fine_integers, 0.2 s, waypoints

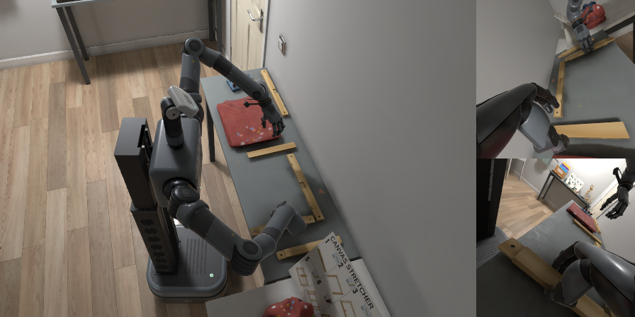R 463 -103 34, 0 0 -100, -28 96 -1, 29, tips 17 24 123, 26 70 125, 6 69 124, -14 68 122. L 443 352 165, 0 0 -100, -70 72 0, 56, tips 17 -11 124, 27 -82 125, 6 -83 125, -16 -83 121. Base. Camera 261 -904 1575, 1 61 -79, 100 0 2
46314,-10334,3390,-4392,31086,-75,2943,1745,2353,12332,2558,6961,12485,560,6931,12425,-1449,6850,12167,44272,35161,16537,11827,-29071,-1,5554,1652,-1057,12360,2678,-8237,12488,560,-8284,12461,-1583,-8320,12108,0,0,0

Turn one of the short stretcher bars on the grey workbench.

46514,-10335,3190,-4385,31081,-77,1460,2152,6368,10622,2363,4510,11565,560,5688,12006,-1445,6112,11980,44260,35148,16532,12066,-29019,-15,5575,1656,-1027,12361,2661,-8255,12489,560,-8301,12464,-1585,-8343,12106,-7,0,0
